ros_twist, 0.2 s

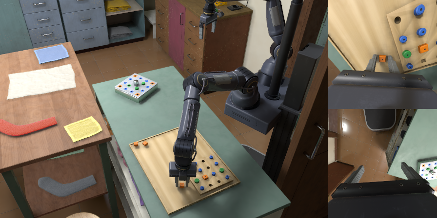R 446 -1 309, 0 0 -100, 0 100 0, 110. L -14 771 31, 0 0 -100, -75 -66 0, 32. Base. Camera -536 1451 1157, 52 -57 -64, -74 -67 -1

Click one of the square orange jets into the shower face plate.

right_twist: {linear: {x: 0.000, y: 0.000, z: 0.000}, angular: {x: 0.00, y: 0.00, z: 0.00}}
right_gripper: {position: 0.110}
left_twist: {linear: {x: -0.002, y: 0.003, z: -0.002}, angular: {x: -0.01, y: 0.00, z: 0.04}}
left_gripper: {position: 0.000}
cmd_vel: {linear: {x: 0.000, y: 0.000}, angular: {z: 0.00}}
